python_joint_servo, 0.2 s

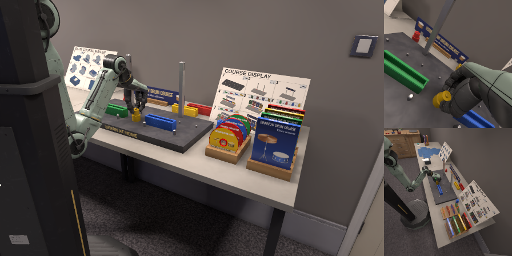R joints 33 0 142 2 -104 -2, 436 -199 82, 2 -1 -100, 87 -49 2, 26, tips 19 31 148, 31 75 150, 8 76 150, -14 52 67. Torso joints 544. Base. Camera -652 -425 485, 91 -4 -41, -2 -100 4
arm.servo_j([0.575, 0.003, 2.473, 0.039, -1.809, -0.040])
arm.gripper.move(0.026)
arm.move_thumb(0.019, 0.031, 0.148)
arm.move_index(0.031, 0.075, 0.150)
arm.move_middle(0.008, 0.076, 0.150)
arm.move_ring(-0.014, 0.052, 0.067)
torso.move(0.544)
base.move(0.000, 0.000, 0.000)

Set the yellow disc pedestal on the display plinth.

arm.servo_j([0.575, 0.037, 2.493, 0.040, -1.863, -0.038])
arm.gripper.move(0.044)
arm.move_thumb(0.019, 0.021, 0.148)
arm.move_index(0.031, 0.087, 0.150)
arm.move_middle(0.008, 0.088, 0.150)
arm.move_ring(-0.014, 0.049, 0.074)
